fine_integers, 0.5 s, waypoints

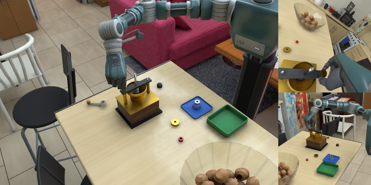R 624 -191 169, -1 0 -100, 56 83 -1, 8, tips 16 30 124, 16 64 125, 6 44 66, -10 41 58, -21 40 53. Camera 1013 424 796, -45 -59 -67, -76 65 -7
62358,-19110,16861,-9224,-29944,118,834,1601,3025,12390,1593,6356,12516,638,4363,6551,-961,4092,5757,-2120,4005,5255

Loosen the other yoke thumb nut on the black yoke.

62403,-19005,17014,-900,-31358,28,1010,1607,2926,12390,1584,6525,12536,639,4362,6524,-972,4097,5725,-2128,3936,5304
